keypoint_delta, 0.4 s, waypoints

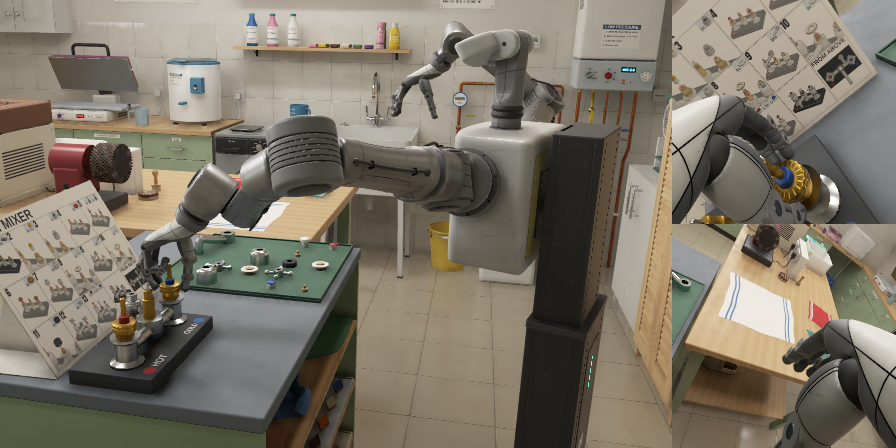R 232 226 1918, 0 100 0, -86 0 52, 104, tips 9 -10 133, 25 112 135, 7 113 135, -11 113 131. L -324 489 1222, 1 100 0, 97 -1 -26, 45, tips 14 -20 134, 26 -81 135, 7 -81 135, -11 -43 71. Base. Camera 1464, 0 28 96, 100 -2 0

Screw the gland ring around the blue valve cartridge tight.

R500500500499500500499500500 L497499501485501554513500448t500500500m500501500r500500499 B500500500
